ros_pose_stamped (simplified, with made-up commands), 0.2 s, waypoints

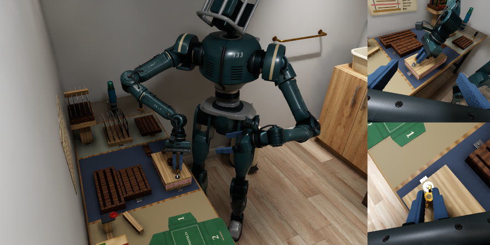R 461 -89 92, 48 16 -86, 32 -95 1, 15. L 432 106 264, -4 -91 -42, -100 7 -5, 110. Base. Camera 1362 322 980, -77 -32 -55, -38 92 -1
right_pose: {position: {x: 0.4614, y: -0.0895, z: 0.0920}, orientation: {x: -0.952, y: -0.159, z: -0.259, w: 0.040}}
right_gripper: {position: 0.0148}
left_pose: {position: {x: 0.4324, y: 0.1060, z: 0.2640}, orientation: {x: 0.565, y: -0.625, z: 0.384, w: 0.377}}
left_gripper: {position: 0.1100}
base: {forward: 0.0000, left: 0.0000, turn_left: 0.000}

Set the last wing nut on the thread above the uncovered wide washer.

right_pose: {position: {x: 0.4760, y: -0.0839, z: 0.0913}, orientation: {x: -0.952, y: -0.159, z: -0.259, w: 0.040}}
right_gripper: {position: 0.0000}
left_pose: {position: {x: 0.4328, y: 0.1052, z: 0.2636}, orientation: {x: 0.566, y: -0.629, z: 0.381, w: 0.372}}
base: {forward: -0.0004, left: 0.0000, turn_left: 0.000}
